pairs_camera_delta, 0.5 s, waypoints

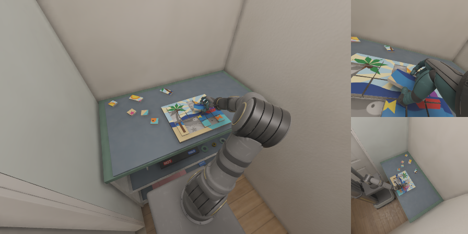R 148 -57 757, -51 49 70, -4 -83 55, 24, tips 13 14 91, 13 64 92, 5 38 53. Base. Camera 585, 0 -67 -74

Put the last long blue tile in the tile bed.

position x=-63 y=+70 z=-44 rotation rx=-0.4 ry=-16.2 rz=-17.1 grip=-15 thumb thumb_x=+0 thumb_y=+8 thumb_z=-2 index index_x=+1 index_y=-9 index_z=-3 middle middle_x=+0 middle_y=+0 middle_z=+1
